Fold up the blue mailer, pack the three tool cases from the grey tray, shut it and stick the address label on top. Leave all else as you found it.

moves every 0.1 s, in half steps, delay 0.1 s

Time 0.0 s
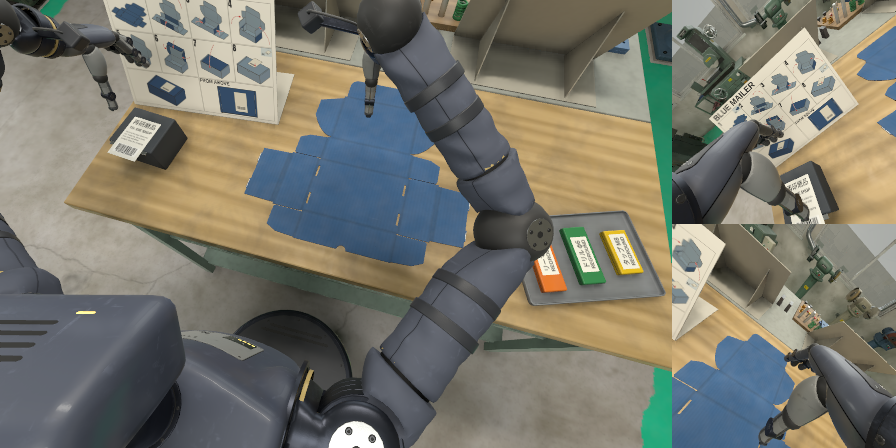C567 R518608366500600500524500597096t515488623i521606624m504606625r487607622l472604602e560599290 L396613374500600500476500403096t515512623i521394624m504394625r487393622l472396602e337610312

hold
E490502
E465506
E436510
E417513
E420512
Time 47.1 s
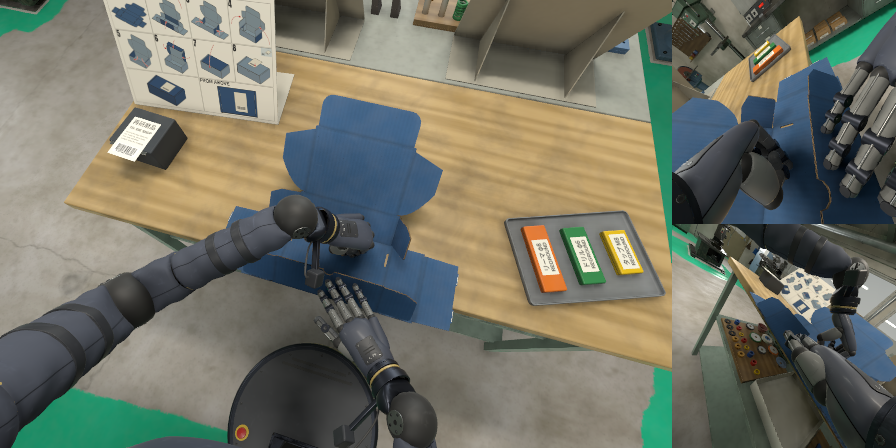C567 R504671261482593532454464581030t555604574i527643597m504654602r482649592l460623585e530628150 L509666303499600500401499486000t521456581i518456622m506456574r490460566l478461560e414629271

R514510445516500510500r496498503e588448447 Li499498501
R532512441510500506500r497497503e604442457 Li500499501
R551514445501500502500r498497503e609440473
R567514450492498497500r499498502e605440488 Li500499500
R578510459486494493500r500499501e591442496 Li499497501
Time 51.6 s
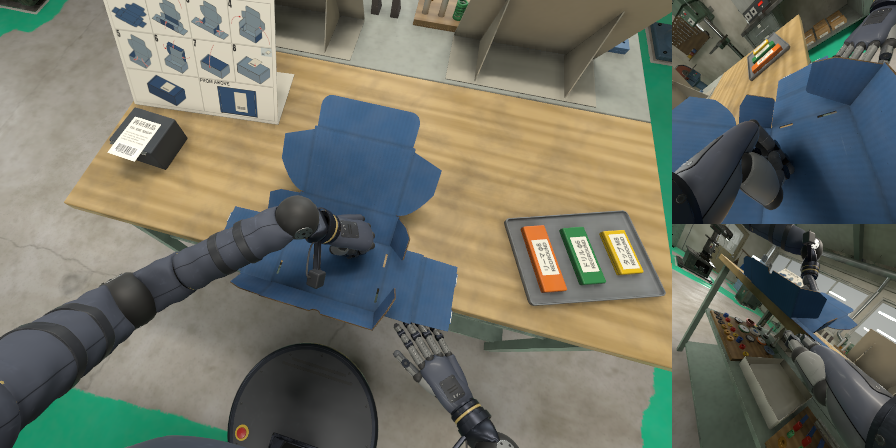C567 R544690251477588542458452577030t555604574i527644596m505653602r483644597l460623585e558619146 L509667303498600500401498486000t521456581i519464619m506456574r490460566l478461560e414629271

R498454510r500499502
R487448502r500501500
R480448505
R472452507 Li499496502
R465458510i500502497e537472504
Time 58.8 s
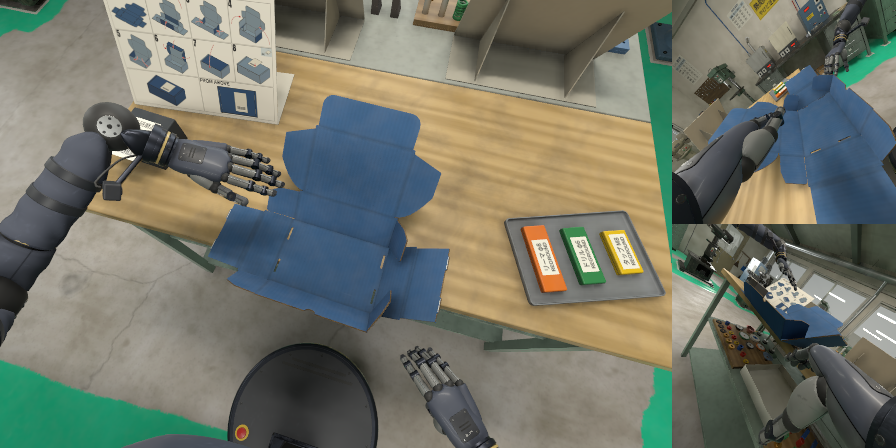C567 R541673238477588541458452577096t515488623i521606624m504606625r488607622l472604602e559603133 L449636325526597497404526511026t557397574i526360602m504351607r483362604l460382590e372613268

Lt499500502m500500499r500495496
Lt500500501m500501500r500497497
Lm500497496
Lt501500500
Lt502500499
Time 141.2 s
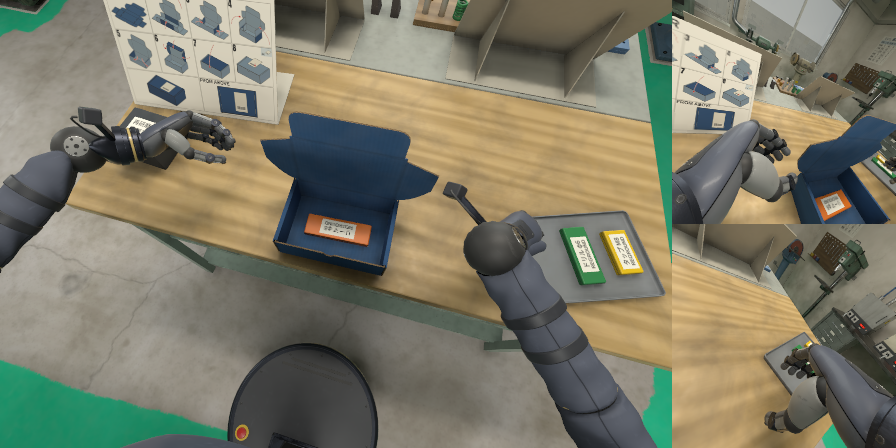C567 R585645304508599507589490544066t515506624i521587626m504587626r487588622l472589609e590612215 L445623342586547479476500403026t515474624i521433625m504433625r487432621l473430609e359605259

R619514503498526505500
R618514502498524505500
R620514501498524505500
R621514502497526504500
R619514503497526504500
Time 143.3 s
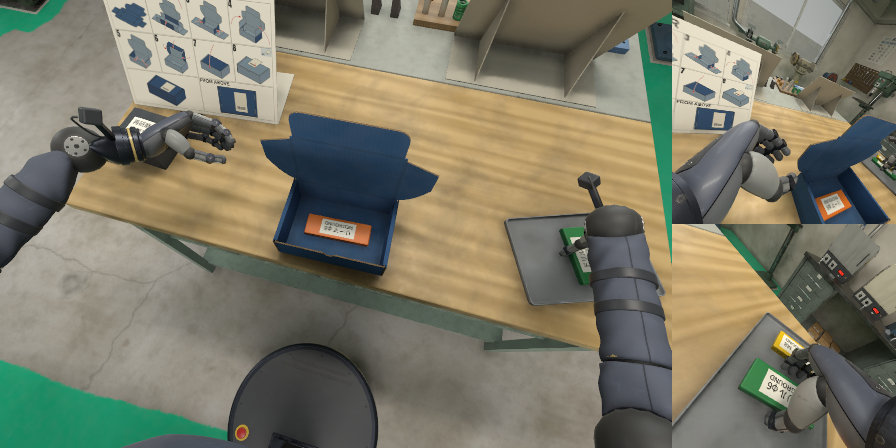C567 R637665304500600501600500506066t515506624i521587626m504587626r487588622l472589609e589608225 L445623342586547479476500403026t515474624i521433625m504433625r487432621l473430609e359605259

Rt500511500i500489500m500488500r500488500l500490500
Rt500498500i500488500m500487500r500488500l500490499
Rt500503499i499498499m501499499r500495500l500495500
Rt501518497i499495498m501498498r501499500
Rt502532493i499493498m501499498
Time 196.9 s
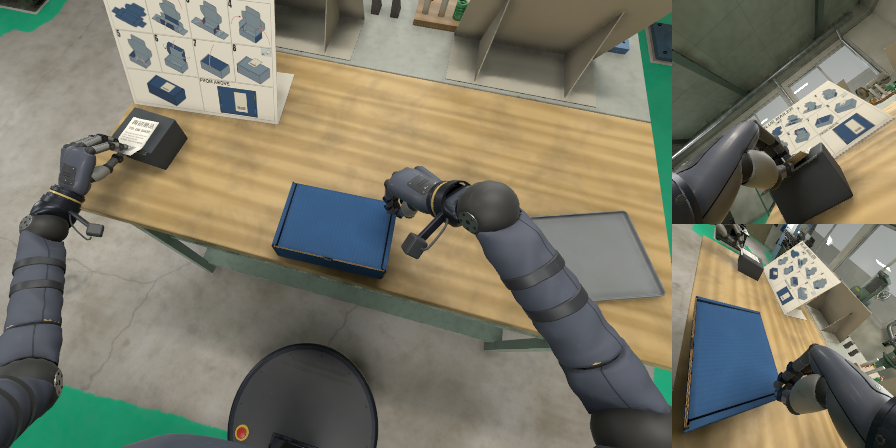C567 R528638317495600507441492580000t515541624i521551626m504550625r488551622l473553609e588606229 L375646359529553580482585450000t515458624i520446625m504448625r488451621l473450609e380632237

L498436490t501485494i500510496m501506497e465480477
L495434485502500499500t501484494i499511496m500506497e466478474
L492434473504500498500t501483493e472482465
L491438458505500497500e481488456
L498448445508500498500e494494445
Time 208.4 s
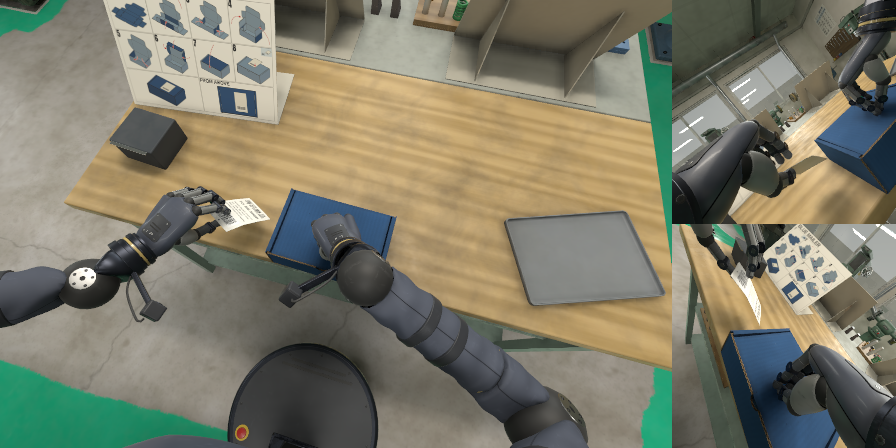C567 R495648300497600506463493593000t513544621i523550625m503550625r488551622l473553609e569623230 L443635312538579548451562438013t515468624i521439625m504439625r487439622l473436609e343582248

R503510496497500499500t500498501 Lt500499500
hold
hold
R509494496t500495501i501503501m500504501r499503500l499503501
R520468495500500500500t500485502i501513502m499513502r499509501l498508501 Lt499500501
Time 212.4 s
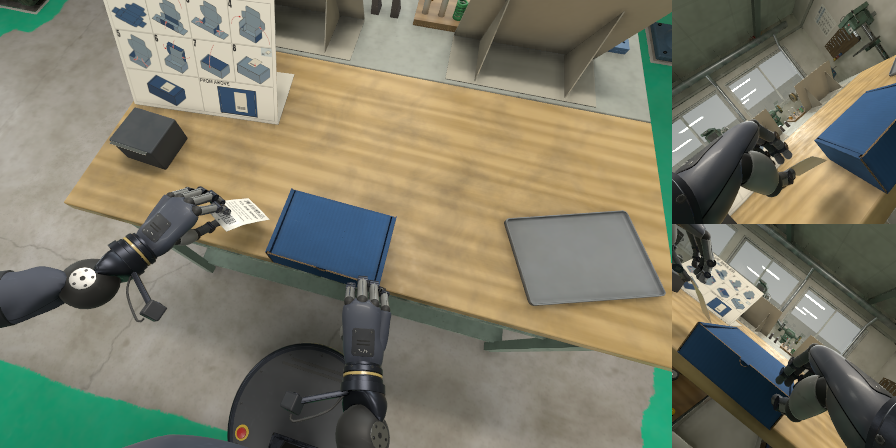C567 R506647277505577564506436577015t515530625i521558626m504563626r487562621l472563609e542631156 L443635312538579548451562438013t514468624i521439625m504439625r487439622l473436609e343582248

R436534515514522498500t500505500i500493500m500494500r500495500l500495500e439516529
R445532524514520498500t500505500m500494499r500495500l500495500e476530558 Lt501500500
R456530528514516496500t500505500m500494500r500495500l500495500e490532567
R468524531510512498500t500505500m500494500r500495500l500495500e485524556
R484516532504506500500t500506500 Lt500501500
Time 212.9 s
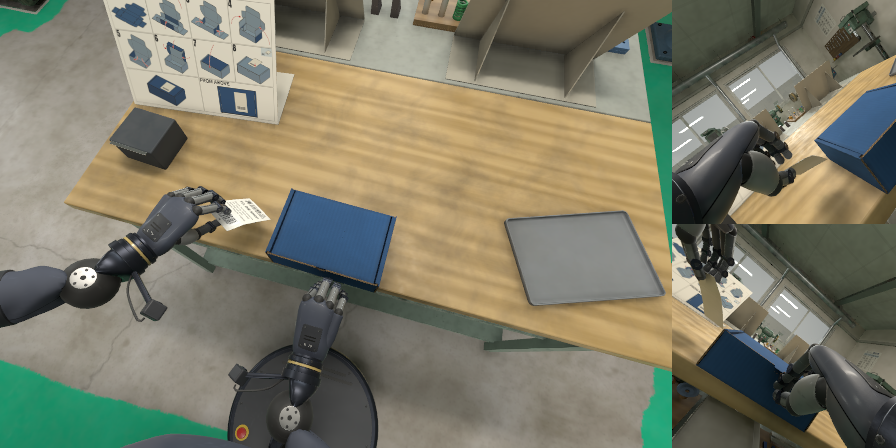C567 R491656282520568571518426565000t515537625i521549625m504554626r487554622l472556609e524636164 L444635312538579548451562438013t515467624i521439625m504439625r487439622l473436609e343582248

R495508531502502499500t500504499i500499500m500499500
R506504531t500506498m500499499
R509502529t500504498r500499500
R512502530t501505498i500497499m500499500
R510492513498498501500m500500501e511504510
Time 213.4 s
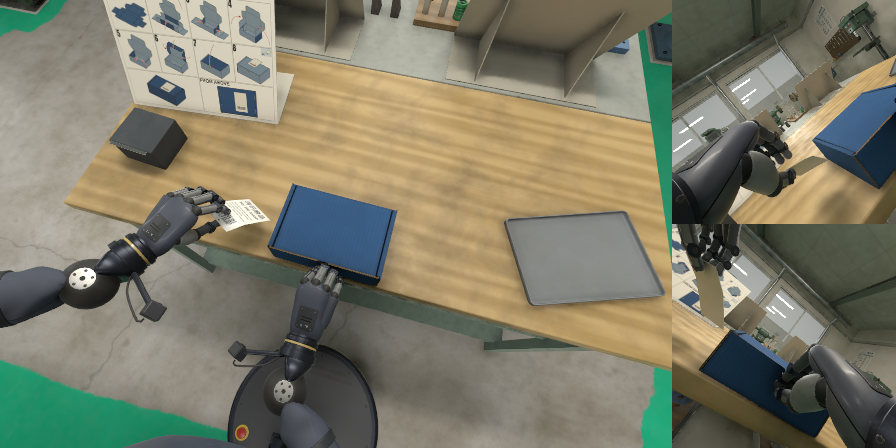C567 R491657290522566572519425563000t515540624i521551626m504549624r487551622l472553609e521639173 L443635312538579548451562438013t515468624i521439625m504439625r487439622l473436609e343582248

R511472481496496502500e535498490
R521458466492488502500e558494477 L522498494502498499500
R535454470483476501500e585492484 L558494486504496498500t499500501
R542452482479468501500m500500499e591490492 L580490482505496496500
R547450496477464502500 L581492484505496497500
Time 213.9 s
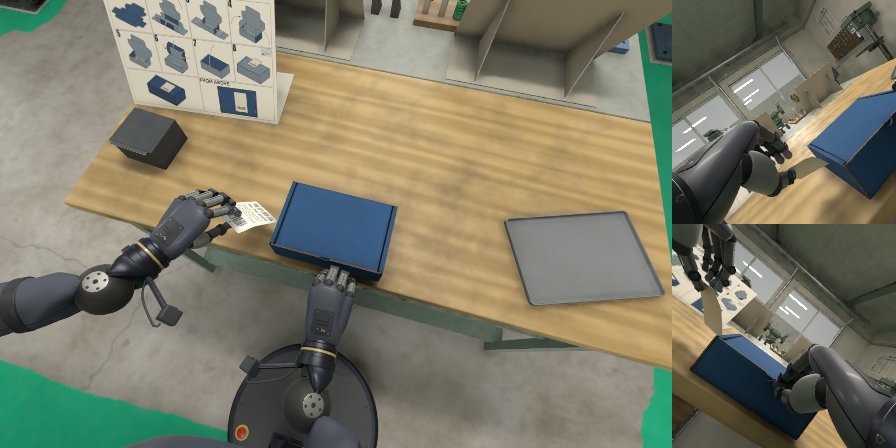C567 R498647285509575566508433574000t515541624i521551626m504550625r487551621l472553609e539638170 L454634310539577551454564439014t515468625i521439625m504439625r487439622l473436609e348595248

R544454504476460500500 L575494485504496498500t500499500
R541462512475458499500 L575492485503496496500
R541472521473458495500 L578492483505494496500t500499499
R542484533473456491500 L583492483505494497500
R542494546472454489500 L586492481505494497500
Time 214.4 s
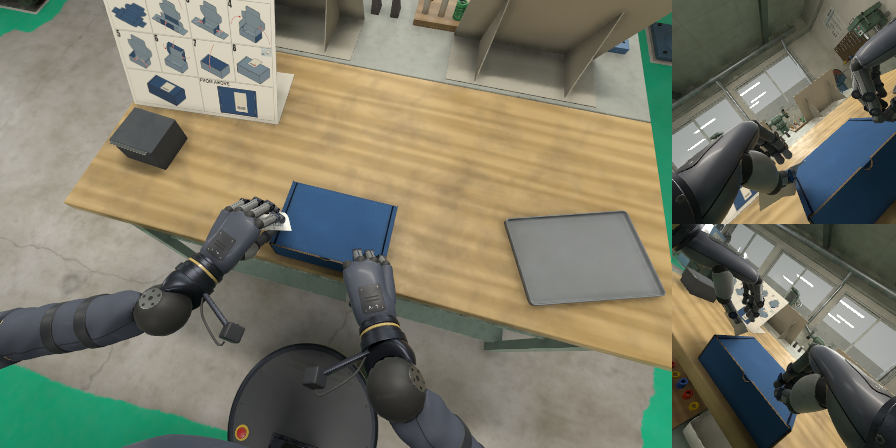C567 R509638289491588546474453584000t515541624i521551626m504550625r487551621l472553609e576627192 L476632305538574556458568439013t515467624i521439625m504439625r487439622l473436609e367619250

R542498555473454486500 L586492481505496497500t500501500
R544498559473454486500 L584492482505496497500t501501500e599564493
R544496561473454486500 L586492481505494496500e602556487
R543496562473454486500 L586492481505494496500e603544489
R543496562473454486500 L586490481505496497500e599534490
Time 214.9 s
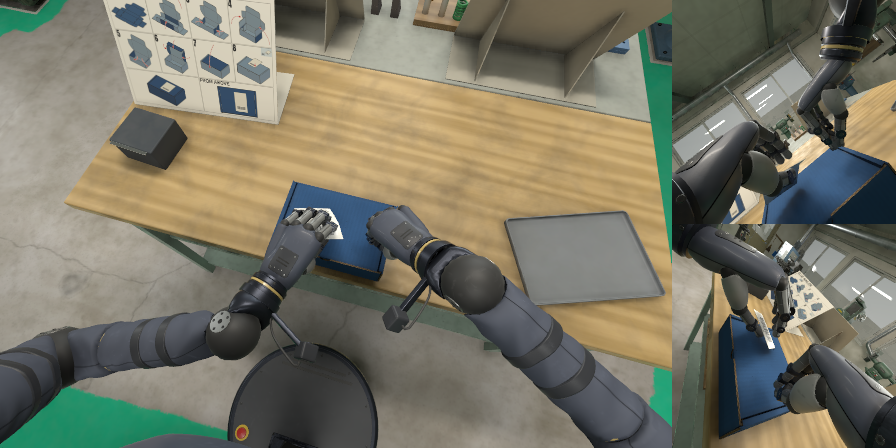C567 R520638302490597521436478574000t515541624i521551626m504550625r487551621l472553609e594605215 L498630301537570561463571440013t515468624i521439625m504439625r487439622l473436609e389633249

R537496560476456487500 L586492481505496497500
R521494539486472493500 L586492481505494496500
R505498511495490498500 L584492482505494496500
L579490480505496497500
R498498496500500500500 L567490483505494497500t499500500
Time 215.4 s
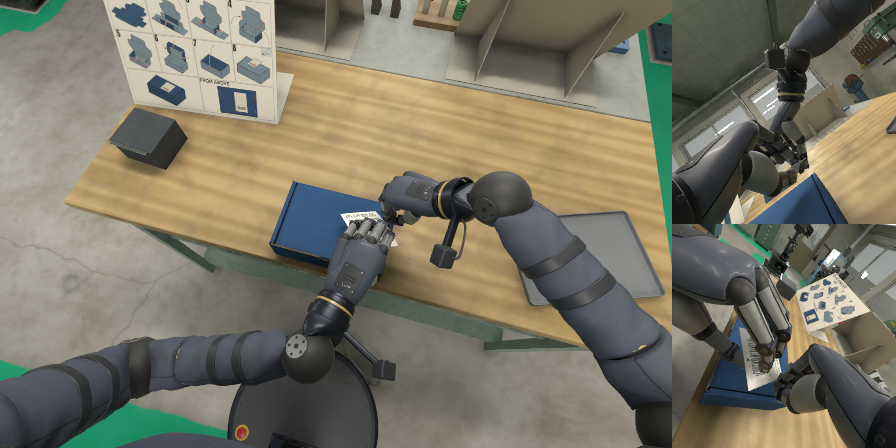C567 R527637311494600504418493557000t515541624i521551626m504550625r487551621l472553609e594595231 L524627295535565567469576442013t515468624i521439625m504439625r487439622l473436609e422640245

L530494499507490497500
R499500503 L490498516507486497500
L452502529507484497500
L429502536509482496500
L420502536509482496500
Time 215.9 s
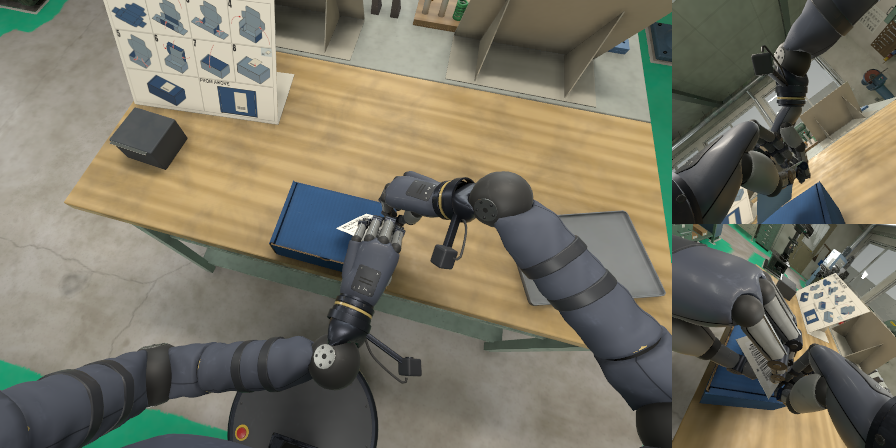C567 R527637312494600504418493557000t515541624i521551626m504550625r487551621l472553609e594595232 L519626300527559576479581445013t515468624i521439625m504439625r487439622l473436609e422641243

L421500538509480496500t500499500
L421502540510480498500
L425502538508480498500e454496506
L451500523506488499500
L484498508
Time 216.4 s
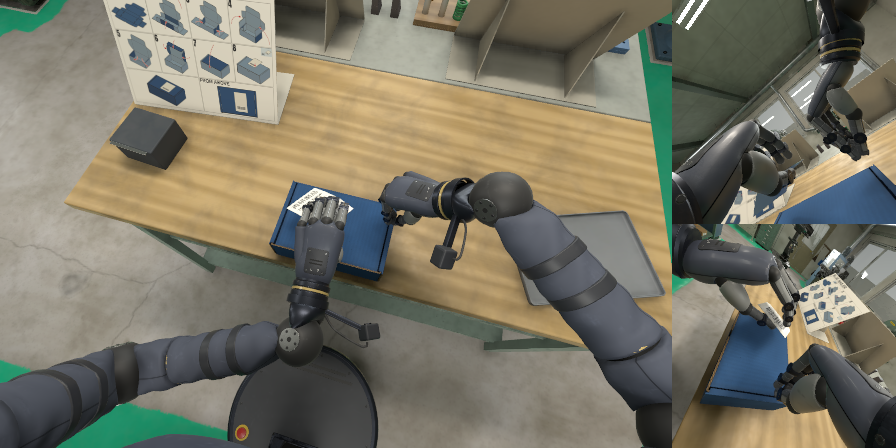C567 R527637311494600504418493557000t515541624i521551626m504550625r487551621l472553609e594596232 L499626310516552584490585449013t515467624i521439625m504439625r487439622l473436609e410640244

L500500500500498500500
hold
Rt500504499i500498499 Lt501501500
hold
hold
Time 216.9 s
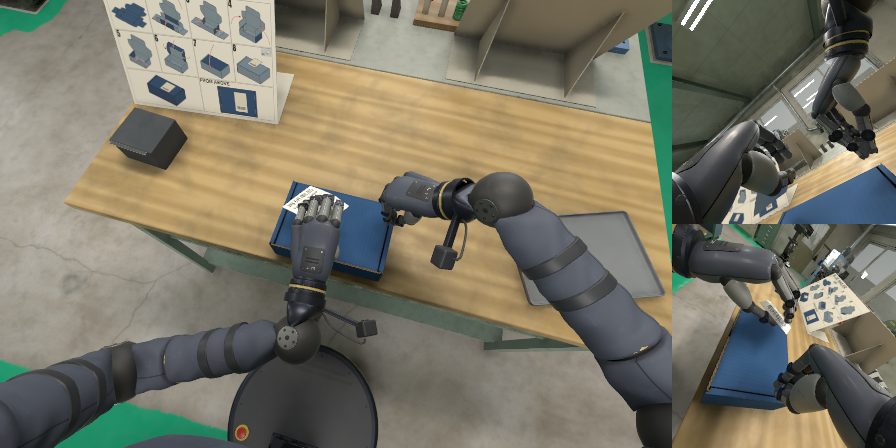C567 R527637311494600504418493557000t515541624i521551626m504550625r487551621l472553609e594596232 L499626310515552584490585448013t515467624i521439625m504439625r487439622l473436609e410640244

hold
Ri499496499
hold
Lt499500500
hold
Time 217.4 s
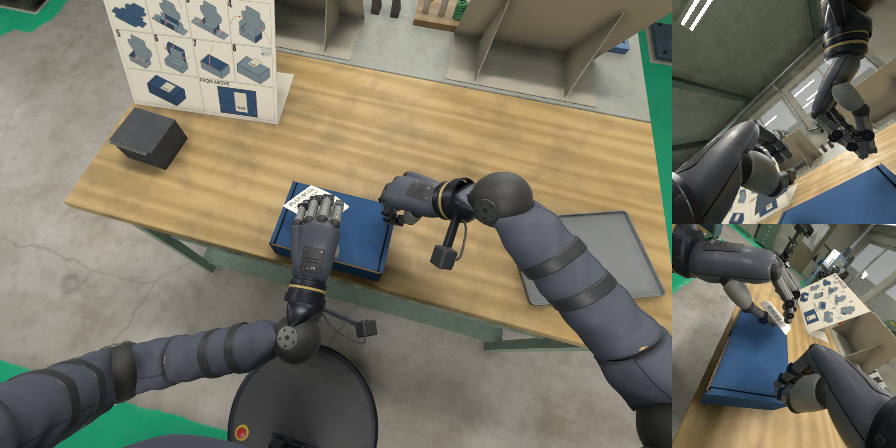C567 R527637311494600504418493557000t515541624i521551626m504550625r487551621l472553609e594596232 L499627310515552584490585448014t516468624i521439625m504439625r487439622l473436609e410640244

hold
Rt501504499
hold
Ri500498499 L498500501500506500500
L496502500499520498500
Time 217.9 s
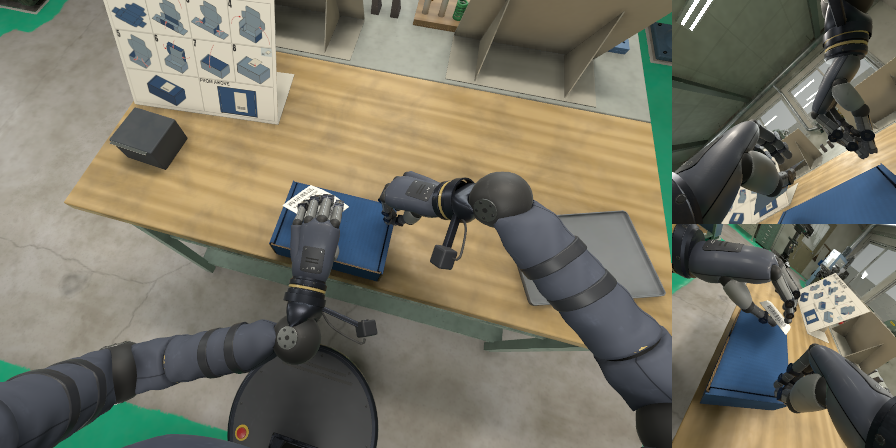C567 R527637311494600504418493557000t515541624i521551626m504550625r487551621l472553609e594596232 L499627310516553584490585448014t515468624i521439625m504439625r487439622l473436609e410640244

L496502500500532496500t500499500
Rt501504498 L494502501499536494500
Rt500503498 L493502499499536494500
Rt501504498 L495502498500536496500
Rt501504499 L497502499500536496500
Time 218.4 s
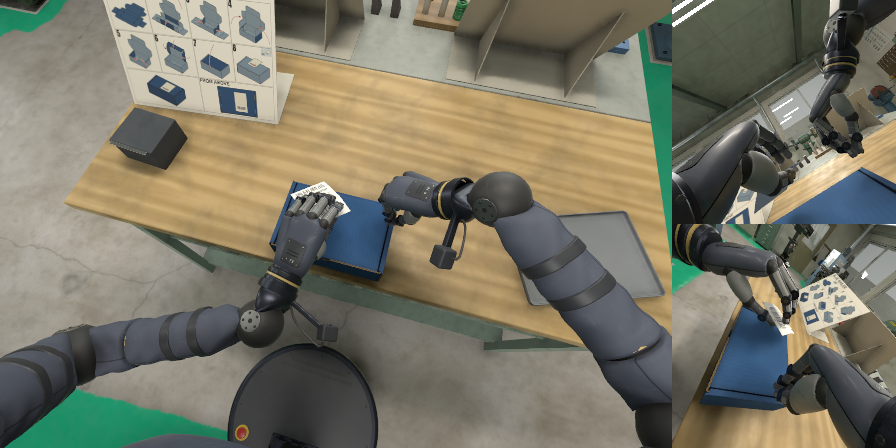C567 R526637311494600504418493557000t514540624i521549625m504550624r487551621l472553609e594596232 L498627310542552575478586453013t515467624i521439625m504439625r487439622l473436609e395635250

L496502502500536496500
L494504501500536496500
L494504501497534495500t500501500
Ri500501500 L496502502497534495500
Rt501504498 L496500502500536496500
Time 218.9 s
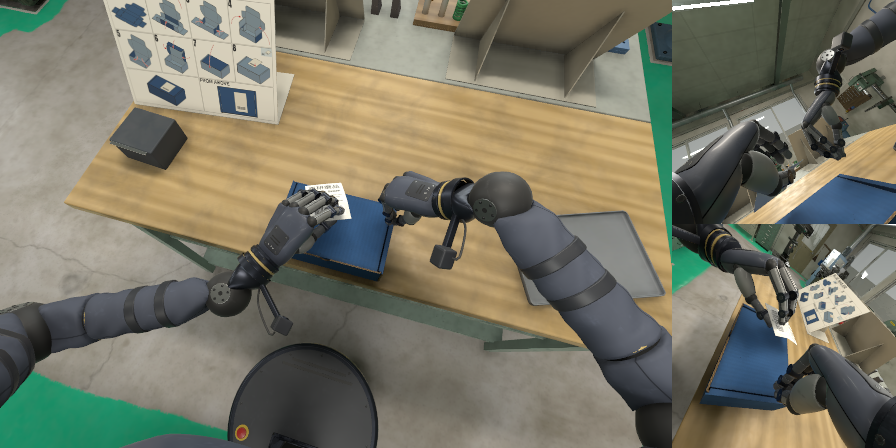C567 R526637311494600504418493557000t514539624i521549625m504550624r487551621l472553609e594596232 L498628309567550555468586462013t515467624i521439625m504439625r487439622l473436609e380625257

L496502500500536496500e474472519
Ri501501500 L496504502499536494500
L498506501498532496500
L496512497498526496500
L495520494498520496500
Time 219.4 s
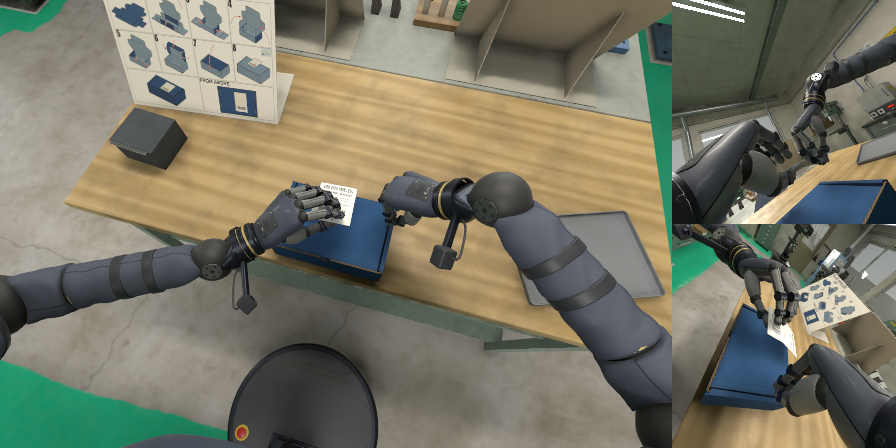C567 R527637311494600504418493557000t514539624i522548625m504550624r487551621l472553609e594596232 L498630308584546530460588474014t515468624i521439625m504439625r487439622l473436609e373613269

L497528488
L498532486500504500500
R499500498t500504499 L498532486t501499500
L498530490
L498528490
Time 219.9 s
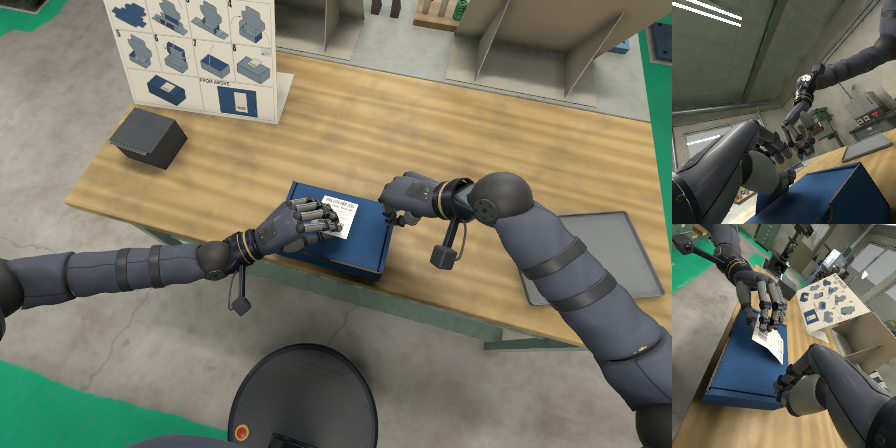C567 R527637311494600504418493557000t514539624i522548625m504550624r487551621l472553609e594596232 L497638305585546525459588476013t515467624i521439625m504439625r487439622l473436609e374611271

L498526490
L498526490
L498520492
L500510496
Lt500501501
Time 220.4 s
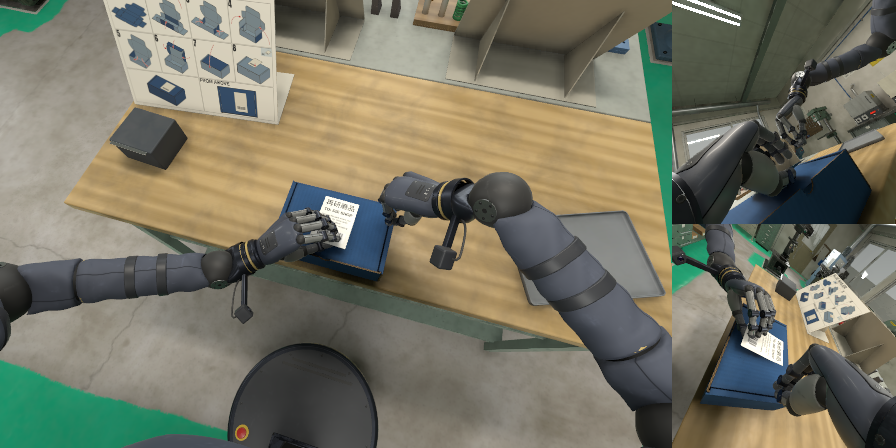C567 R526637311494600504418493557000t514539624i522548625m504550624r487551621l472553609e594596232 L497644303585546525459588476013t516467624i521439625m504439625r487439622l473436609e375613270

L500500500t499501501
hold
hold
Lt500500499
L499498498
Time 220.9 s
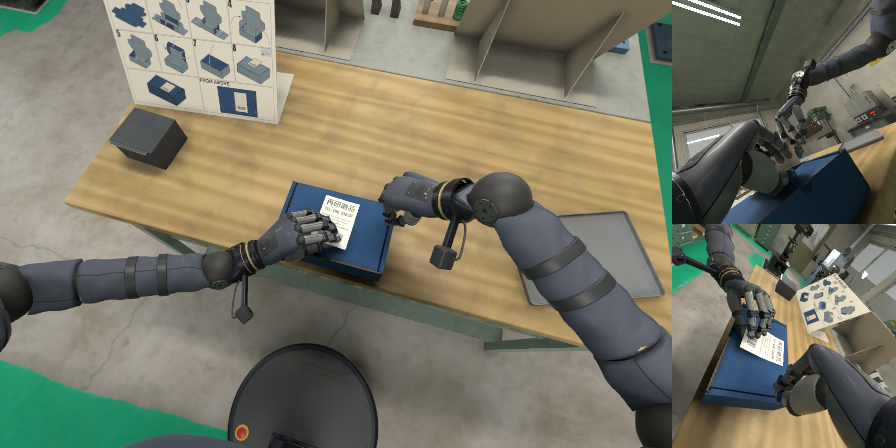C567 R527637311494600504418493557000t514539624i522548625m504550624r487551621l472553609e594596232 L497644303585546525459588476014t515468625i521439625m504439625r487439622l473436609e375613270

hold
L499498498
Lt500499500
hold
R498500501
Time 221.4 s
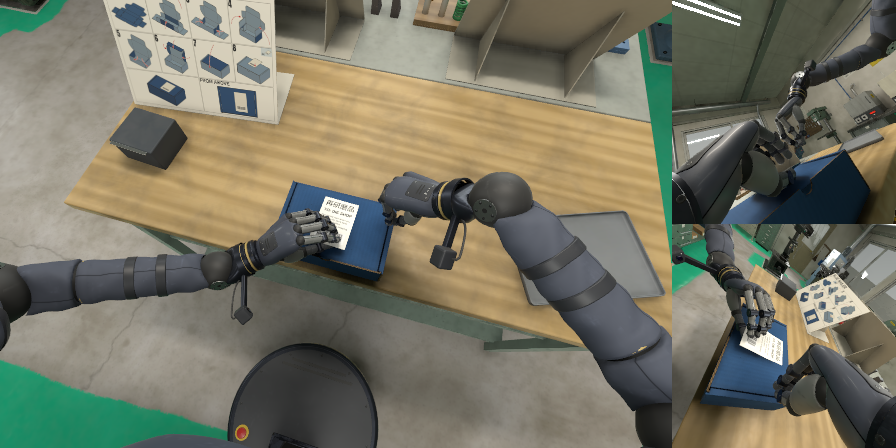C567 R527637311494600504418493557000t514539624i522548625m504550624r487551621l472553609e594596232 L496643303585546525459588476013t515467624i521439625m504439625r487439622l473436609e374613270

R474502510500498500500
R442504523499494498500
R423506530499494498500
R422508531499494498500
R431510528499494498500 Lt500501500
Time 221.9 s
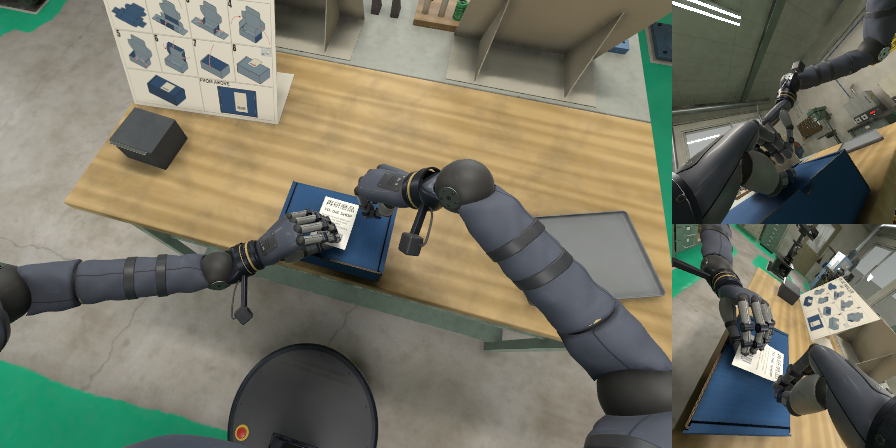C567 R514638316494600503416494554000t514539624i522548625m504550624r487551621l472553609e587598240 L496643303585546525459588476013t515467624i521439625m504439625r487439622l473436609e374613270

R440514524500494500500
R459522515500496500500t501504499
R477530508 L500500500
R490532502
R497530499
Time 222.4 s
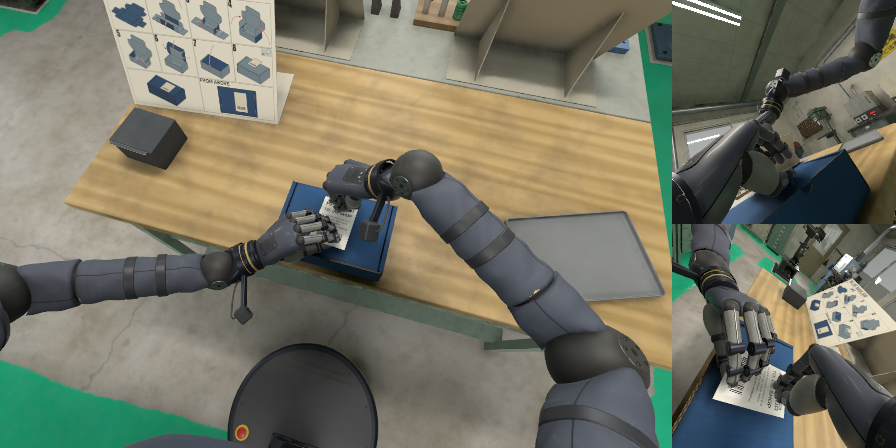C567 R502645321495600502414495551000t514539624i522548625m504550624r487551621l472553609e576602249 L496644303585546525459588476014t515468624i521439625m504439625r487439622l473436609e374613270

R500526500
R500522500
R502524499t501511496i499497498m500498499 Lt500499500
R502532499t503522491i499491496m501495498
R500534500t504528487i498487493m501493497
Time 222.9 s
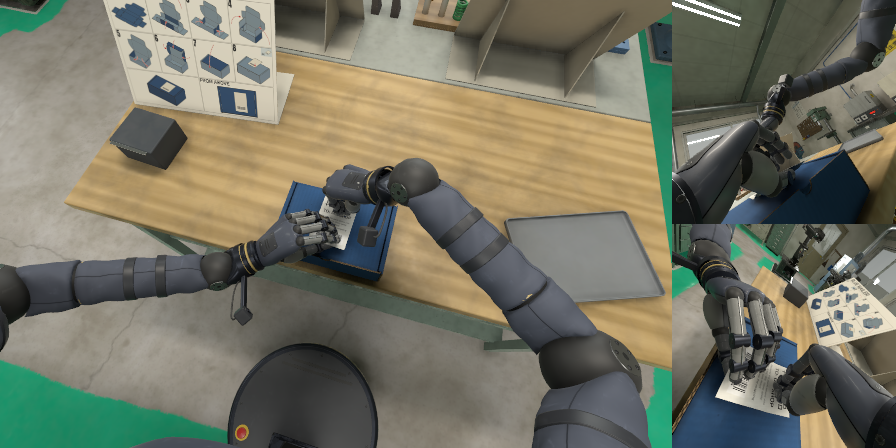C567 R502647321495600503414494551000t514541623i522548625m504549624r487551621l472553609e575603248 L496643302585546525459588476014t513468624i521439625m504439625r487439622l473436609e374613270

Ri498488493 Lt502499500
Lt503499500
Ri500487493 Lt504499500
R502532504t505523490i502484494m500496498r500496500l500496500
Rt504518493i501486495m500497498 Lt504499500
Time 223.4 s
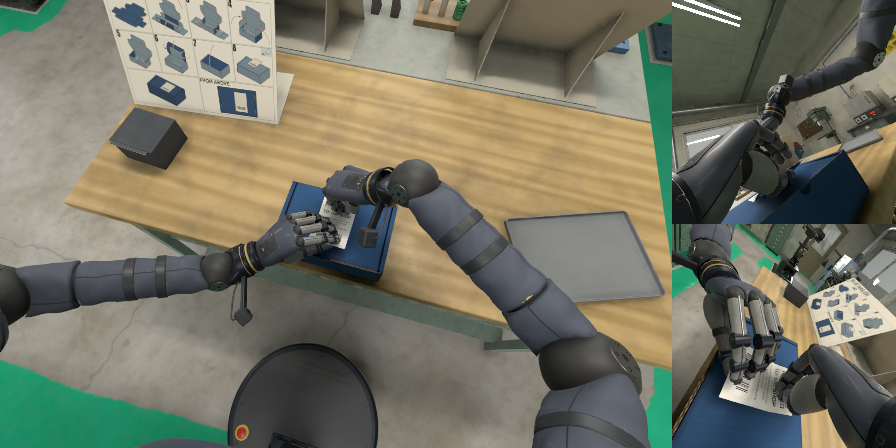C567 R502647321495600503414494551000t514543623i519550625m505548624r487551622l472553609e575603248 L496643302585546525459588476014t514468624i521439625m504439625r487439622l473436609e374613270

Rt503513496i500490496m500499499 L498502501
Rt503507498i502492497m500501500 L496502497
Rt503506499i503493498 L497502495t504498500
L496502495t501499500
Rm500499500 L496502497t498500500
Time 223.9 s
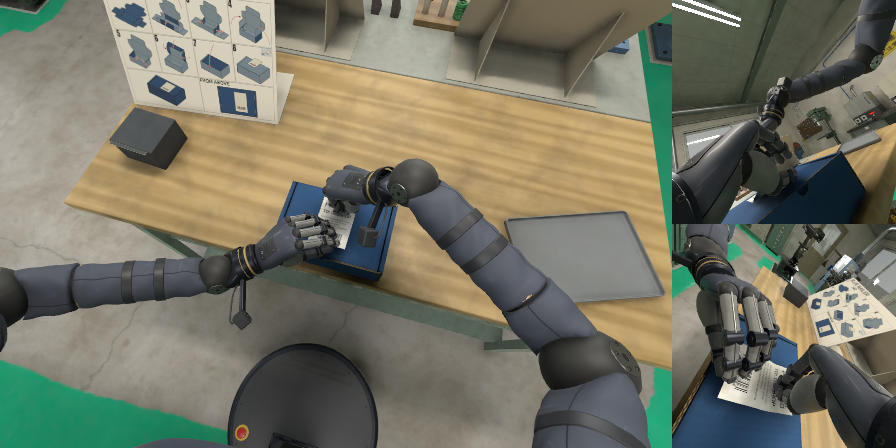C567 R502647321495600503414494551000t513542623i522548625m504550625r487547621l472549609e575603248 L496643300585546525459588476013t517467625i521439625m504439625r487439622l473436609e374613269

L496502497
L496502497
L498502496
hold
hold
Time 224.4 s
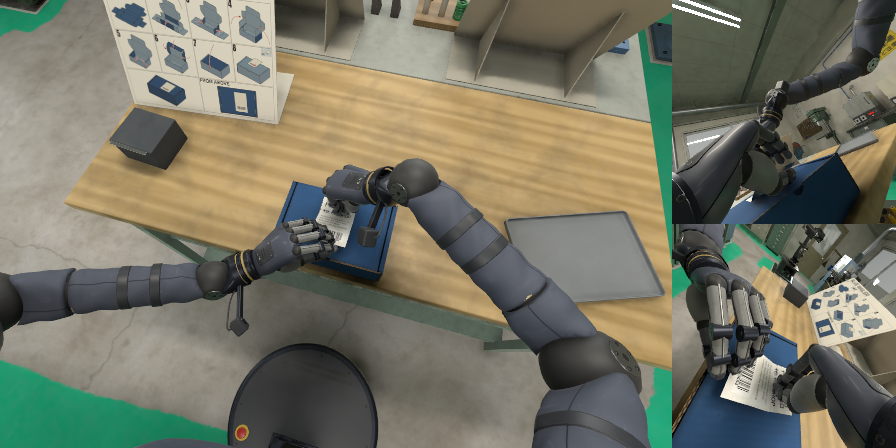C567 R502647321495600504414494551000t514542623i522548625m504550625r487547621l472549609e575603248 L495643298585546525459588476013t515467625i521439625m504439625r487439622l473436609e373613268

hold
hold
hold
L499504507
L498506510
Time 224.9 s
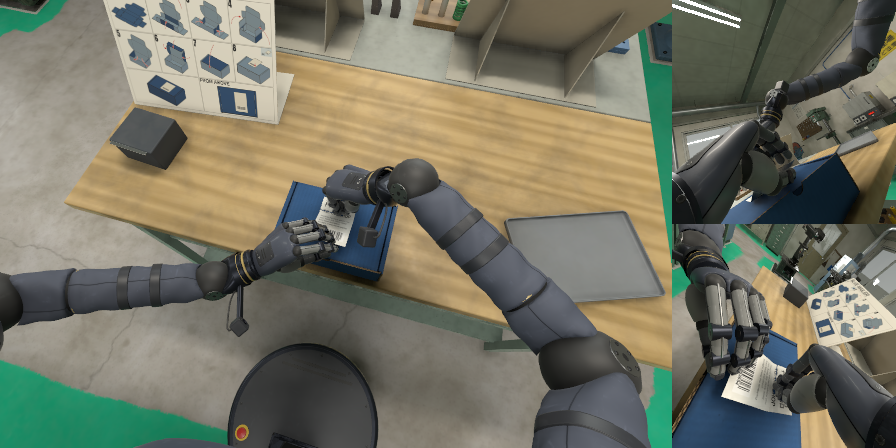C567 R502647321495600504414494551000t514542623i522548625m504550625r487547621l472549609e575603248 L495643298585546525459588476013t515467625i521439625m504439625r487439622l473436609e373613268

hold
hold
L497502504i500499500
L478496491t500509500i500491500m500491500r500491500l500491500
L452492478
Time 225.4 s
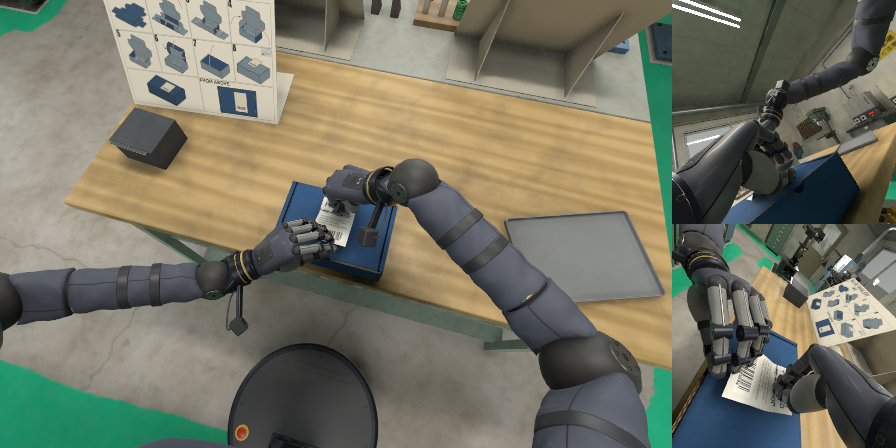C567 R502647321495600504414494551000t514542623i522548625m504550625r487547621l472549609e575603248 L494643297585546525459588476013t515467625i521439625m504439625r487438622l473436609e372613268

R500530500 L426486484
R500528500 L409482499e436430491
R500524500 L398480518
R500522500 L395478535
R500518500 L394478543
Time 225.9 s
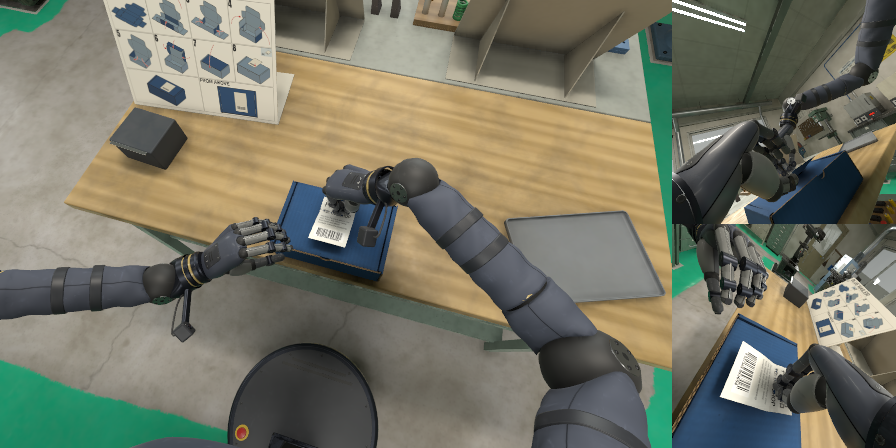C567 R502647321495600503414494551000t514542623i522548625m504550625r487547621l472549609e575603248 L468637297585546525459588476030t515476625i521430625m504430625r487430622l473428609e354594263

R499516498500502500500 L394478548
R495516489500514500500 L393478551
R491516476498528501500 L401480547
R487516468498534501500 L440488528
R486516465498534501500
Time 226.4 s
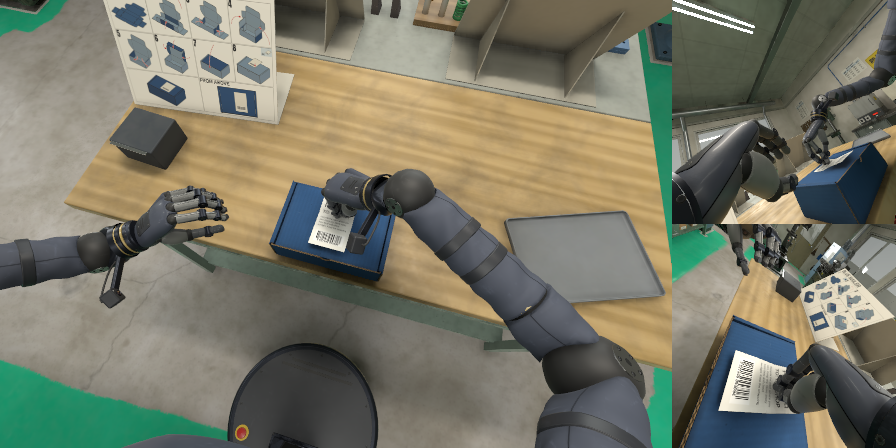C567 R501647319496600504422494562000t511542623i522547625m504551625r487547621l472549609e576604246 L443632309585546525459588476030t515476625i521430625m504430625r487430622l473428609e347579259

R485516463498532501500t504504499i499500500r500504500l500503500 L501500502
R486516462497532499500t504504499i499499499l500504500
R486516462496528500500t504505499 L501502502
R488514461498524501500t504508498i499495498m500497499
R487514459497524499500t504509497i499494498
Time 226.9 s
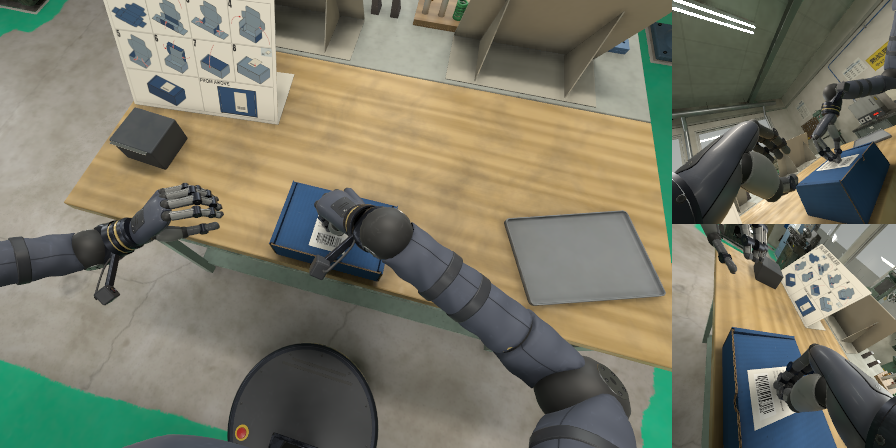C567 R497648310497600505443494582000t513544623i522550625m504551625r487550621l472553609e576611240 L442632309585546525459588476030t515476625i521430625m504430625r487430622l473428609e346578259

R487514458497524499500t503510496i499493497
R487512459497522499500t503510496i499492497m501496499
R488512461497520499500t504511495m501496498e490520485
R492512475498514501500t504512495i498492496m501495498
Rt504513494i498491496
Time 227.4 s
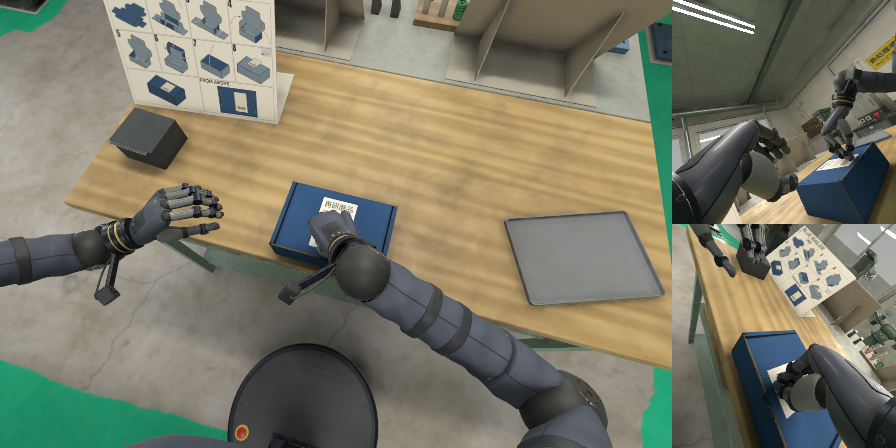C567 R493648301498600507461493592000t513545623i522550625m504551625r487551621l472553609e573617235 L442632309585546525459588476030t515476625i521430625m504430625r487430622l473428609e346578259

Rt504514494i498490496
R503510496t504515494i499489496m500494498
Rt504516493i499489495
Rt505517492i499488494
R503510496497500499500t505518492i498489495 L501498497
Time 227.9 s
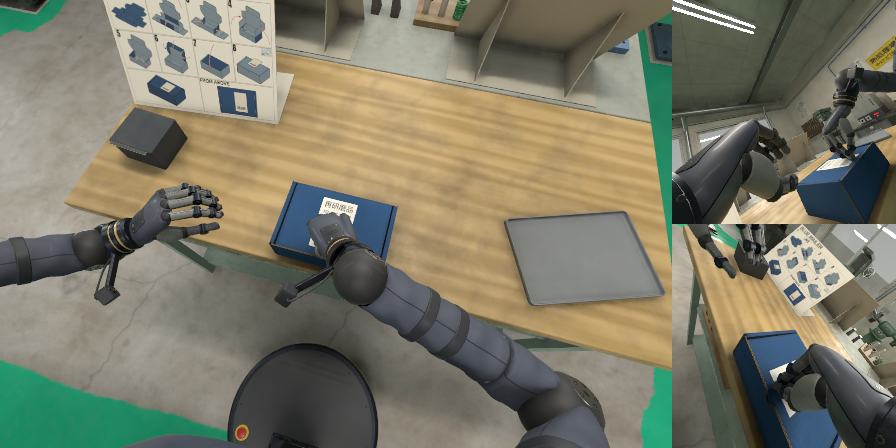C567 R493648301497600506462493592000t513546622i522548625m503551625r487551621l472553609e572618235 L442632309585546525459588476030t515476625i521430625m504430625r487430622l473428609e346578259

Rt504510496i498493497m501496498
Rt502501500i498498500m501498500 L501500497
Rt502498500i499500500m500499500
R504510498t502498500
Rm500499500
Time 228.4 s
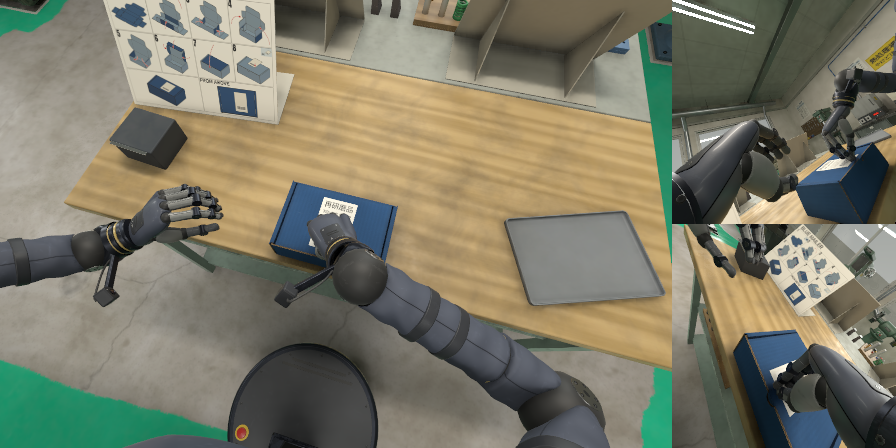C567 R493648300497600506461493592000t513543623i522550625m503551625r487551621l472553609e572618235 L442632308585546525459588476030t515476625i521430625m504430625r487430622l473428609e346578259

R505504497t501500500r500501500
R512482497t501493501i501507502m500507502r500507501l499507501
R523460498500500500500t501482502i501518502m499517502r500517501l499515501
R539454495505500502500t501477501i502522500m500521500r500521501l500518500
R559464490509500505500t501481500i499518499m501514499r501514499l501516499
R581476484512500506500i499511499m501510499r501508499l500511499
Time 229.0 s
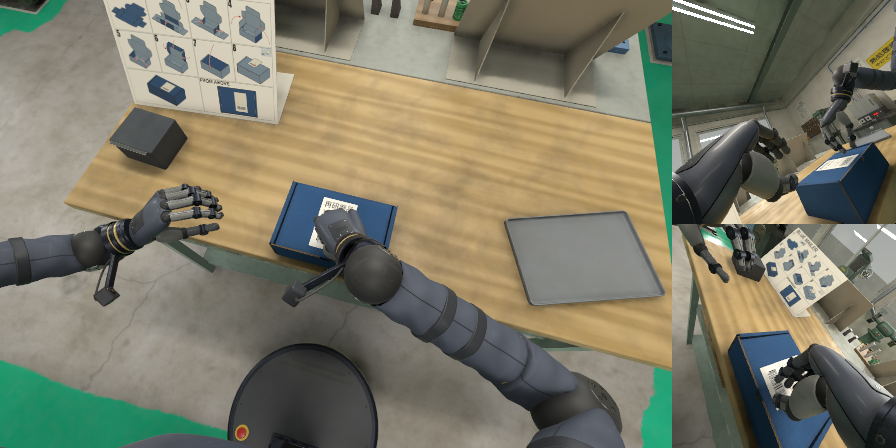C567 R498641300497600507462492592022t514528624i523565627m503566626r487566623l472566610e577615234 L442632308585546525459588476030t515476625i521430625m504430625r487430622l473428609e346578259

R594484480513500505500r500505499l500506499
R601486479514500507500
R601486481514500507500t501500501i499500500
R600488481514500507500e565426405
R597488480514500507500i499500499e556416407 L500500500
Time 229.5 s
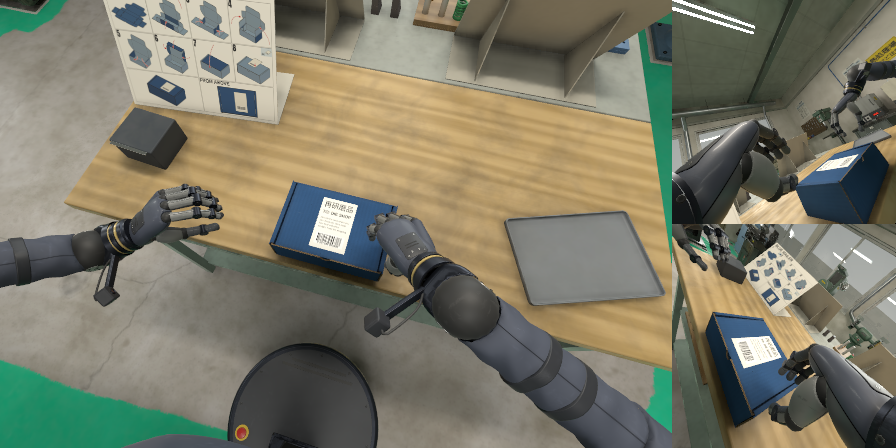C567 R526636295491597522462477590043t515518624i521575626m504576625r487576621l472577609e601598205 L442632308585546525459588476030t515476625i521430625m504430625r487430622l473428609e346578259

R599488480514500507500
R591488481514500507500
R553492490
R515498499
hold
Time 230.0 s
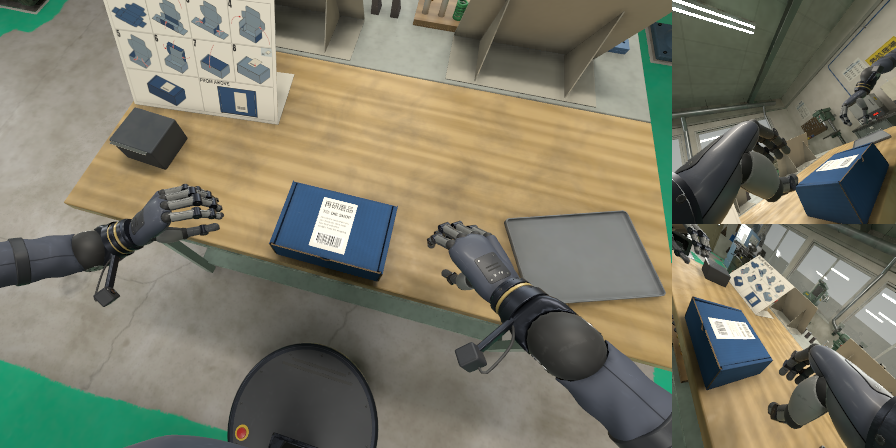C567 R547632290487594532464466587042t515518625i521575625m504576625r487576621l472577609e607582190 L442632308585546525459588476030t515476625i521430625m504430625r487430622l473428609e346578259

hold
hold
hold
R501500497
hold
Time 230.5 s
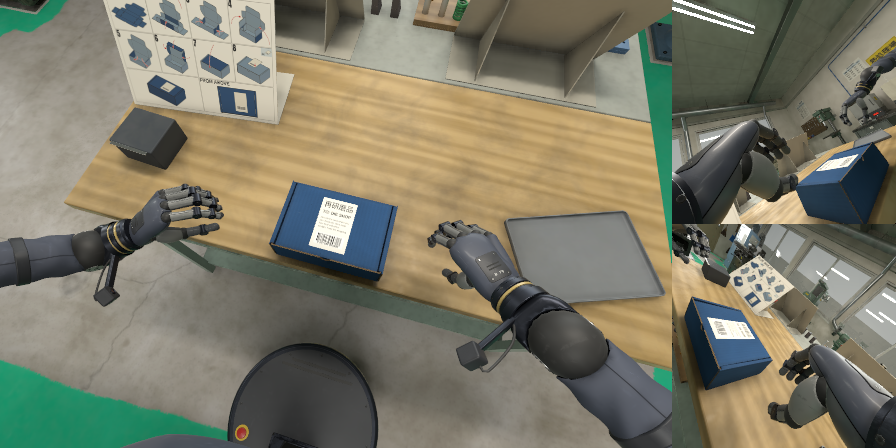C567 R547633291487594532464466587042t515518625i521575625m504576625r487576621l472577609e607582190 L442632308585546525459588476030t515476625i521430625m504430625r487430622l473428609e346578259

hold
R495502503t500502500m500499500r500499500l500498500
R470504521495502498500t500506500i500496501m500495500r500495500l500494500
R445506542487502495500l500494500
R433506550481502493500t500506500i500495500m500495500r500495500l500494500
